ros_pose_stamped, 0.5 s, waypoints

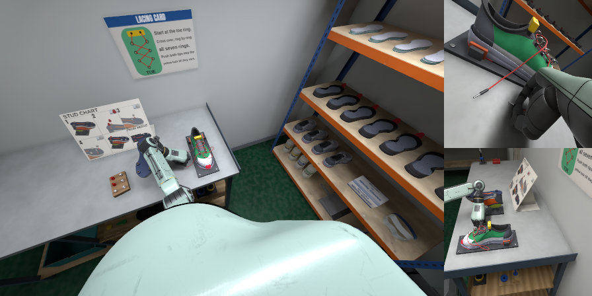R 635 -49 2, 3 0 -100, -36 -93 -1, 0, tips 23 47 129, 25 64 131, 8 54 76, -13 52 67. Base. Camera 95 -35 822, 51 -28 -81, -48 -88 0
pose: {position: {x: 0.6353, y: -0.0488, z: 0.0017}, orientation: {x: -0.983, y: 0.183, z: -0.013, w: 0.002}}
gripper: {position: 0.0000}
thumb: {thumb_x: 0.0227, thumb_y: 0.0466, thumb_z: 0.1289}
index: {index_x: 0.0248, index_y: 0.0644, index_z: 0.1314}
middle: {middle_x: 0.0084, middle_y: 0.0537, middle_z: 0.0757}
ring: {ring_x: -0.0134, ring_y: 0.0520, ring_z: 0.0675}
base: {forward: 0.0000, left: 0.0000, turn_left: 0.000}

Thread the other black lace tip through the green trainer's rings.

pose: {position: {x: 0.6404, y: -0.0506, z: -0.0023}, orientation: {x: -0.982, y: 0.190, z: -0.003, w: -0.001}}
thumb: {thumb_x: 0.0237, thumb_y: 0.0588, thumb_z: 0.1217}
index: {index_x: 0.0278, index_y: 0.0504, index_z: 0.1223}
middle: {middle_x: 0.0084, middle_y: 0.0532, middle_z: 0.0765}
ring: {ring_x: -0.0134, ring_y: 0.0521, ring_z: 0.0675}
